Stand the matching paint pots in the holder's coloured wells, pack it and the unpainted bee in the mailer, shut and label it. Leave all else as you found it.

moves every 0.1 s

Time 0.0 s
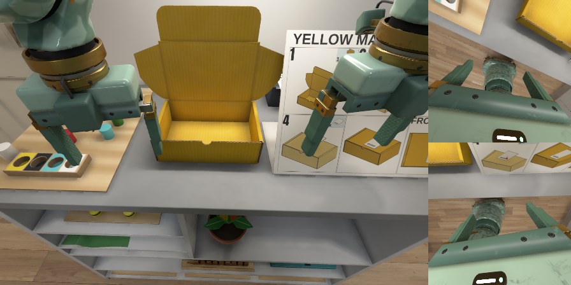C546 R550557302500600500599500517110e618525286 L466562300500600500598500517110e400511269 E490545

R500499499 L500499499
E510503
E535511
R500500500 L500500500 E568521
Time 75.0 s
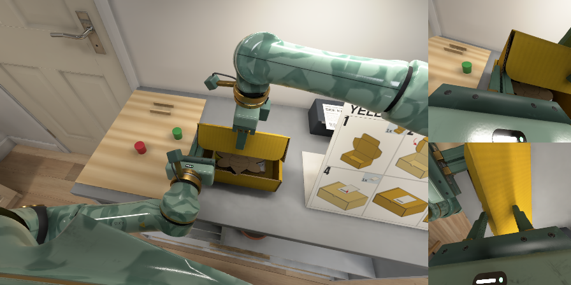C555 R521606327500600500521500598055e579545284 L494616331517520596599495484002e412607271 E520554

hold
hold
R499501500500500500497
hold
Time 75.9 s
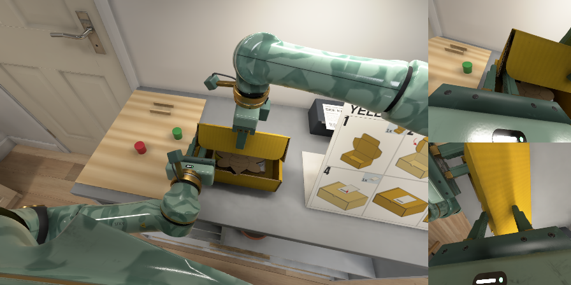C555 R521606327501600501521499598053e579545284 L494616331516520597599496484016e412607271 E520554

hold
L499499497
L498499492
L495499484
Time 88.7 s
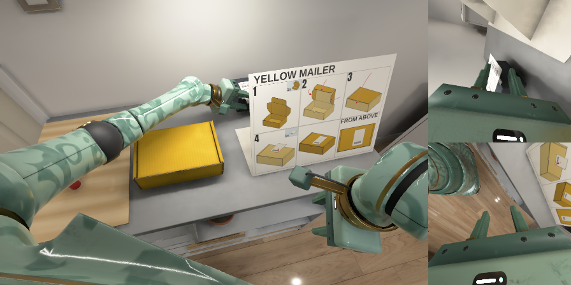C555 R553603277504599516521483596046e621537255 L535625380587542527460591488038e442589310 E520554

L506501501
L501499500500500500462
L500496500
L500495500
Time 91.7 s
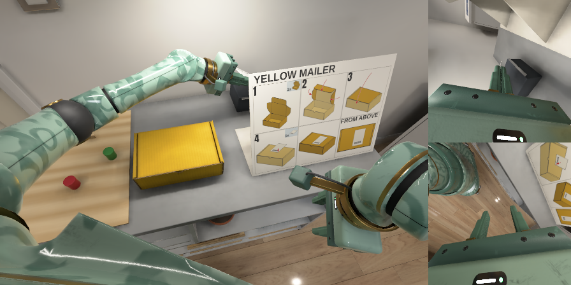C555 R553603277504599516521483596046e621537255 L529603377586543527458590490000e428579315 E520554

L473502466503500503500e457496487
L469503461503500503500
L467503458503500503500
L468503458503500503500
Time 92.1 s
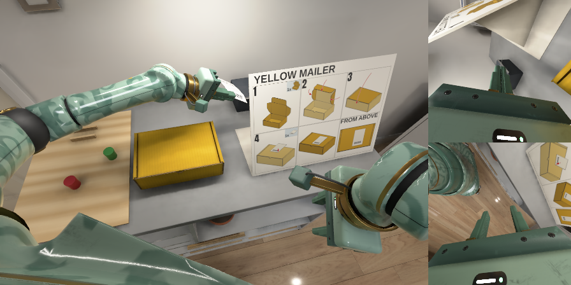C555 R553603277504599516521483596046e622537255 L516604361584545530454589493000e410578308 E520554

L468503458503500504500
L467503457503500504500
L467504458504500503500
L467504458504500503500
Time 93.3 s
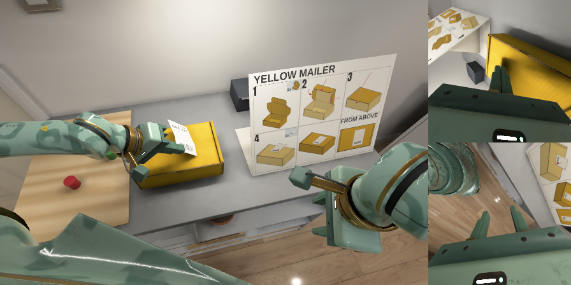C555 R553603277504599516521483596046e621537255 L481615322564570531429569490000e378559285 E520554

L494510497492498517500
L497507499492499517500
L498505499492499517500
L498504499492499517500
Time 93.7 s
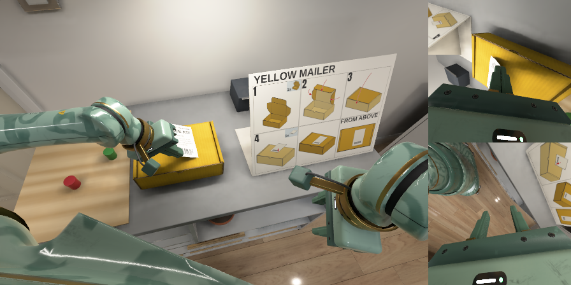C555 R553603277504599516521483596046e621537255 L480619321544587523414548482000e384566291 E520554

L498503500493499518500
L498502500493499517500
L498502500494499515500
L498501500495499513500
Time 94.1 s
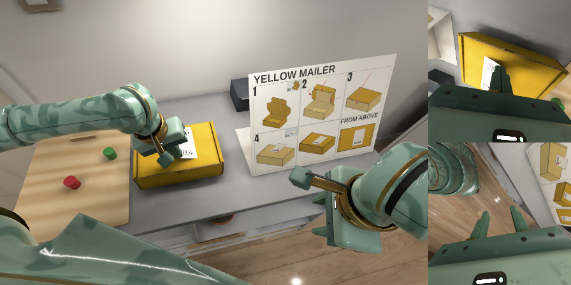C555 R553603277504599516521483596046e621537255 L479620321523596514406526478000e394571299 E520554

L499501500496499509500
L500500500497500506500
hold
L500500499
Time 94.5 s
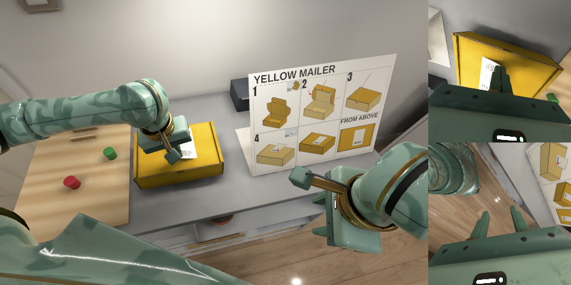C555 R553603277504599516521483596046e621537255 L479620321515598511404518477000e399572304 E520554

hold
hold
hold
L502500498
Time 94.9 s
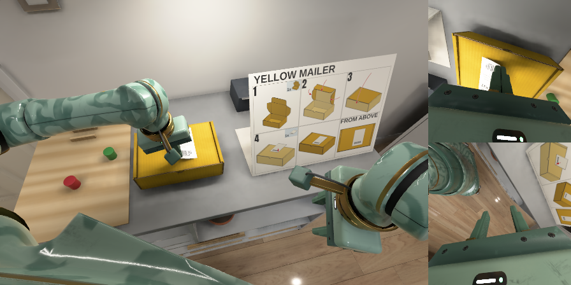C555 R553603277504599516521483596046e621537255 L479620321515598511404518477000e399572304 E520554

L503501497500501500500
L504502497
L504502497500501500500
L503502497500501500500
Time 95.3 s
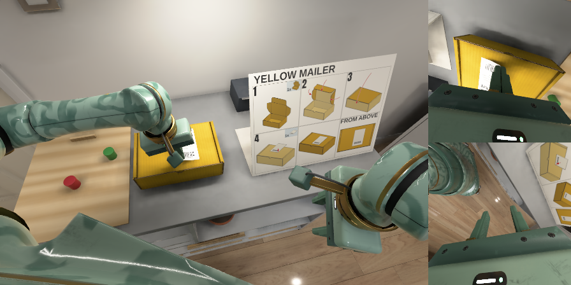C555 R553603277504599516521483596046e621537255 L480621320515598511404518478000e400573304 E520554

L501503498
L499504499
L499504500
L499503500
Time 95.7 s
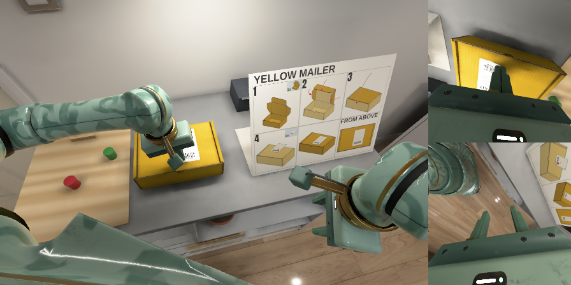C555 R553603277504599516521483596046e621537255 L480623320516598511404518479000e400574304 E520554

L500503499
L499503499
L499504499
L499504500
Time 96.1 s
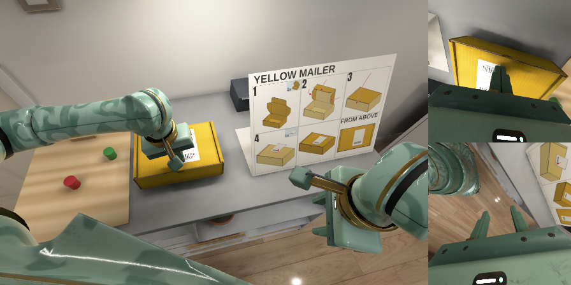C555 R553603277504599516521483596046e621537255 L480624320516598511404518479000e400575303 E520554

L500503500
L500500500
hold
hold
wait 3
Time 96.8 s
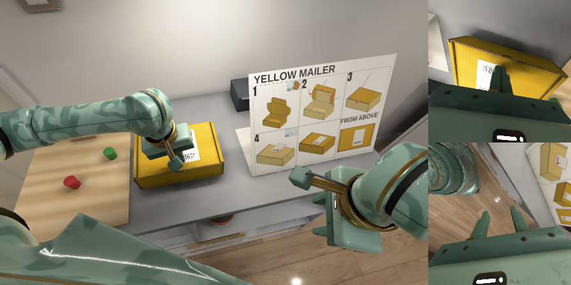C555 R553603277504599516521483596046e621537255 L480624320516598511404518479000e400575303 E520554

L500500500500500500514
hold
L500500500
hold
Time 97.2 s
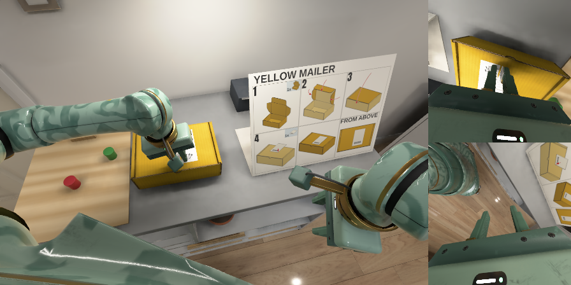C555 R553603277504599516521483596046e621537255 L480624320516598511404518479014e400575303 E520554

L500500500500500500516
L500498500
L499495499
L497491499
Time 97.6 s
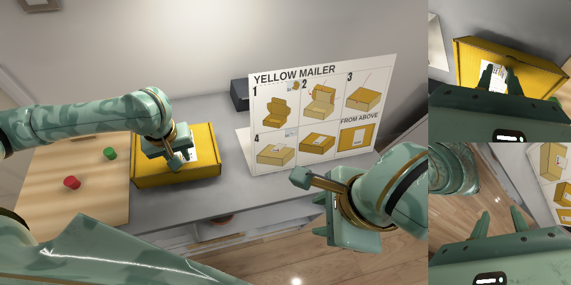C555 R553603277504599516521483596046e621537255 L480623319515598511404517479030e400574303 E520554

L496487499
L496487499
L497489499
L498493499
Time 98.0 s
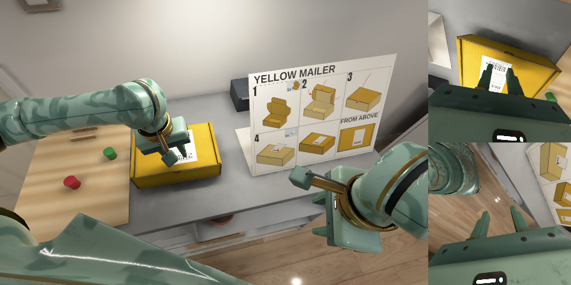C555 R553603277504599516521483596046e621537255 L478618319516598511404518479030e398571304 E520554

L499497499
hold
hold
L504506502497501504508
L507513505494501509516
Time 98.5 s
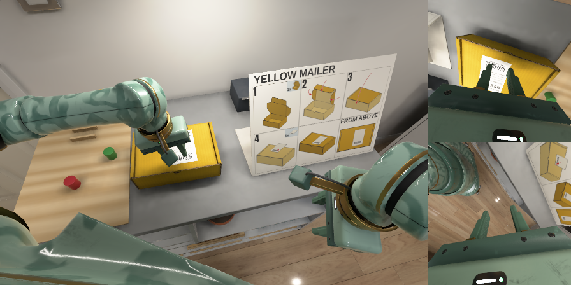C555 R553603277504599516521483596046e622537255 L479619320513599509403515479038e400571305 E520554

L509516506493501511500
L508515505494501510500
L504511503496501506500
L501506501
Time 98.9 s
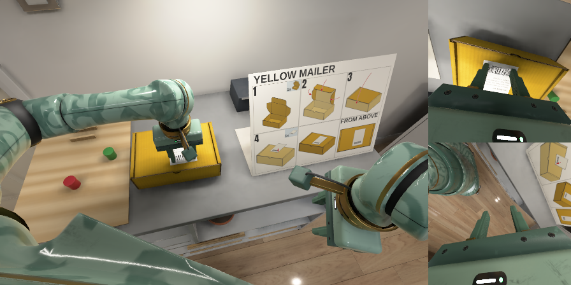C555 R553603277504599516521483596046e621537255 L482625322500600500402500480046e410574310 E520554

L500504499
L500503499
L500499499
L499496501
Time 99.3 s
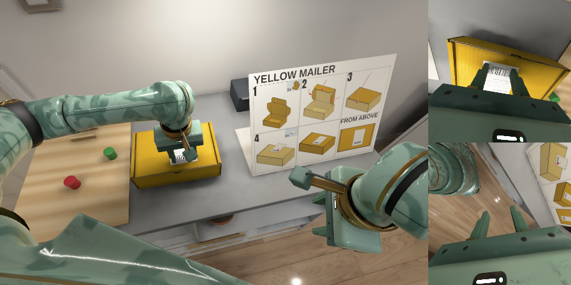C555 R553603277504599516521483596046e621537255 L482626322500600500402500480046e410575310 E520554

L497495514
L495496524
L496500518
L498504507
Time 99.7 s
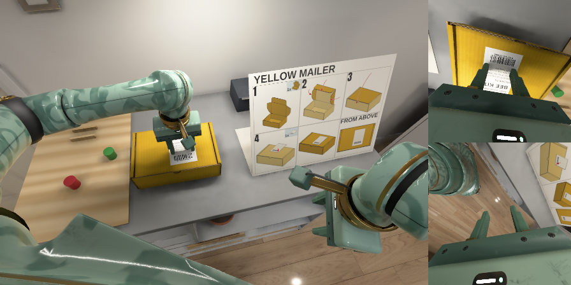C555 R553603277504599516521483596046e621537255 L481625328500600500402500480046e410573311 E520554

L499505501
L500503499
L500499499
L499496501
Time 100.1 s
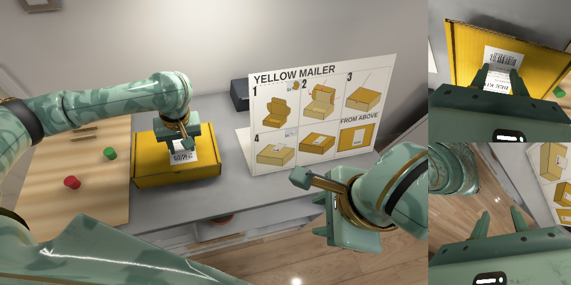C555 R553603277504599516521483596046e621537255 L480626329500600500402500480046e410574311 E520554

L497495512
L495496522
L496500518
L499503507
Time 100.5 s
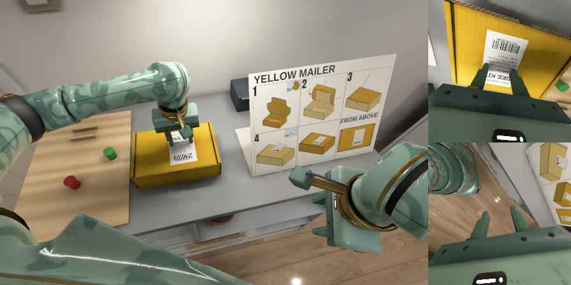C555 R553603277504599516521483596046e621537255 L479625335500600500402500480046e410573311 E520554

L500505500
L500504499
L499499499
L499495501
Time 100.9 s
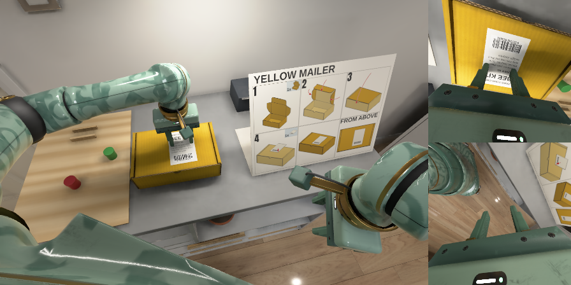C555 R553603277504599516521483596046e621537255 L479626336500600500402500480046e410573311 E520554

L497495513
L495497524
L496500518
L498503507
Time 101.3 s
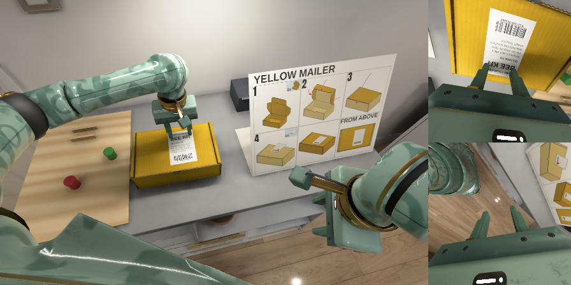C555 R553603277504599516521483596046e621537255 L478624343500600500402500480046e411572312 E520554

L499505500
L500503499
L500499499
L500496497500500500468
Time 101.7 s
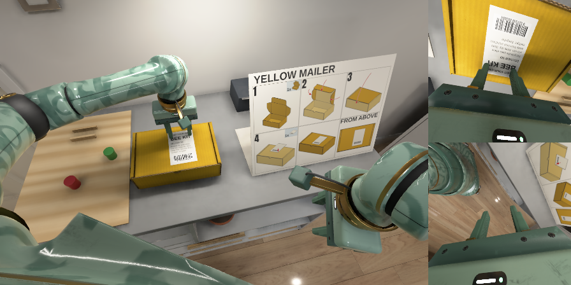C555 R553603277504599516521483596046e621537255 L478625343500600500402500480046e411573312 E520554

L502495488
L504498480
L503502484
L501504494
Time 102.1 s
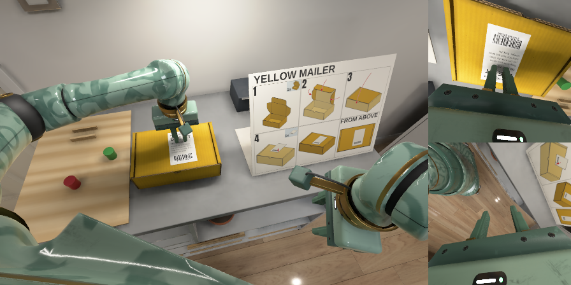C555 R553603277504599516521483596046e621537255 L479625337500600501402500480014e410572312 E520554

L501504499e502506498
L501503500
L500499499
L501496497
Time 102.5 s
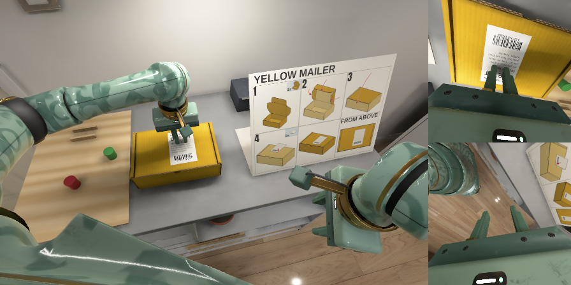C555 R553603277504599516521483596046e621537255 L479625337500600501402500480014e411574311 E520554

L504495483
L506498470
L504502476
L501504491
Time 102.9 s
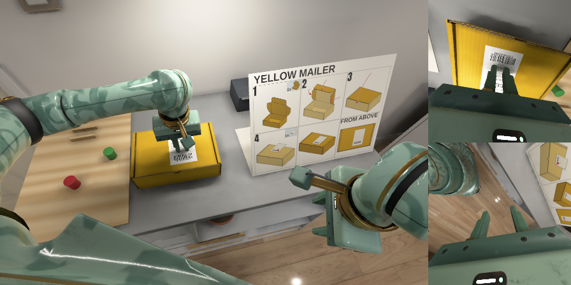C555 R553603277504599516521483596046e621537255 L480625328500600501402500480014e410574311 E520554

L500505499
L500505500
hold
hold
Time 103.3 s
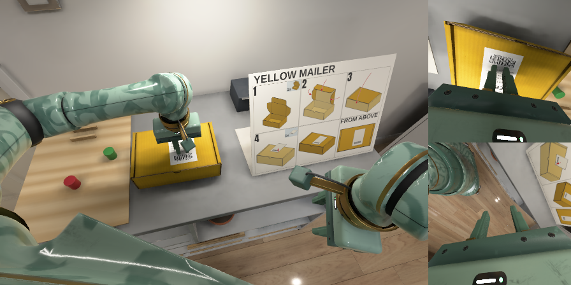C555 R553603277504599516521483596046e621537255 L480626328500600501402501480014e410574310 E520554

hold
L500498500
L500491499499500501503
L498481499
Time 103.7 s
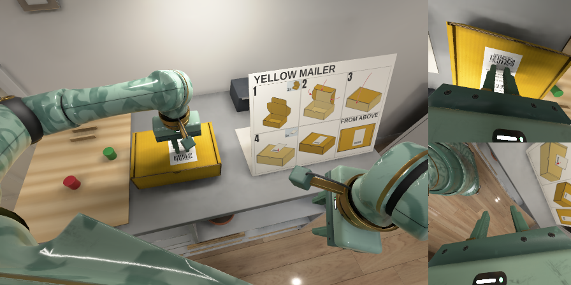C555 R553603277504599516521483596046e621537255 L480623328500600500402500480017e410573311 E520554

L495474498500500500508
L487471495
L479472491500500500515
L470477487
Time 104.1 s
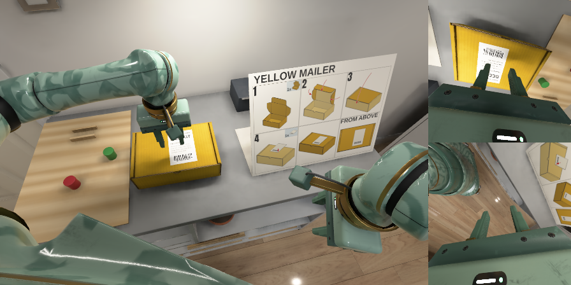C555 R553603277504599516521483596046e621537255 L474612325500600501402500480040e404565311 E520554

L463483485499500500518
L457487483
L455489481499500500516
L455489481
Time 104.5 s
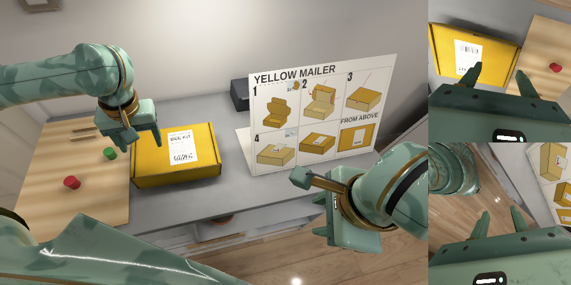C555 R553603277504599516521483596046e622537255 L456606318501600500402501480074e388556300 E520554

L455489481500500501512
L461491483
L468493487499500500504
L477495491
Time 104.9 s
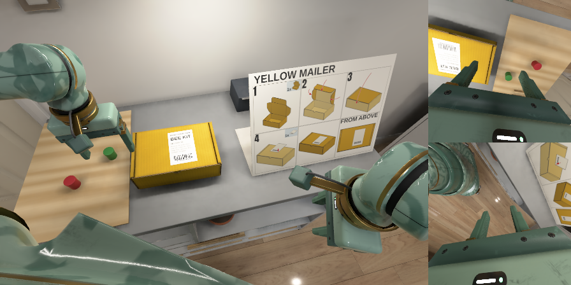C555 R553603277504599516521483596046e622537255 L441603312500600500402500480090e375541284 E520554

L485496494
L493498497
hold
hold
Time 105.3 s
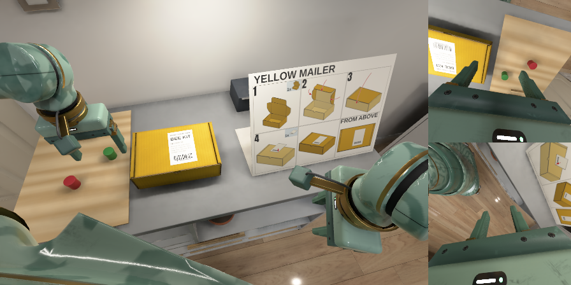C555 R553603277504599516521483596046e621537255 L438602311500600500402500480090e373536280 E520554

hold
hold
hold
hold
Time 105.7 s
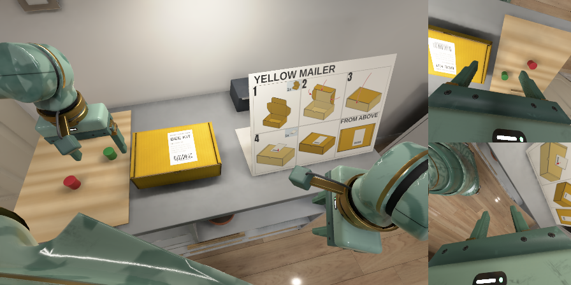C555 R553603277504599516521483596046e621537255 L438602311500600500402500480090e373536280 E520554

hold
hold
hold
hold
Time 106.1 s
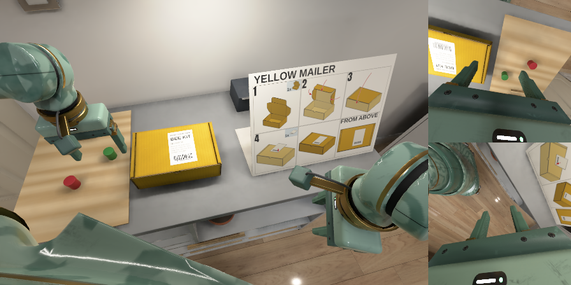C555 R553603277504599516521483596046e621537255 L438602311500600500402500480090e373536280 E520554

done
